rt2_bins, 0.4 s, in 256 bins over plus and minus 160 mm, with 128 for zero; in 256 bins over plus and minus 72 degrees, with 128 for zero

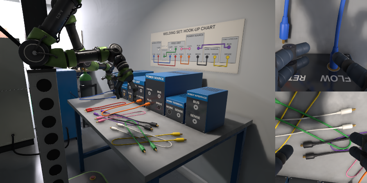R 234 -288 1010, 6 2 -100, -30 95 0, 84, tips 0 -51 146, 12 50 147, -12 50 147. L 520 512 890, 14 -1 -99, 9 100 0, 33, tips 0 26 145, 12 -25 147, -12 -25 147. Base. Camera -185 -1000 1230, 55 80 -22, 82 -57 0

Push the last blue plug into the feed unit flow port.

0 128 128 128 128 128 128 84 128 128 128 128 128 128 128 128 128 122 82 113 126 127 112 188 128 128 128 128 128 128 128 128 128 128 128 128
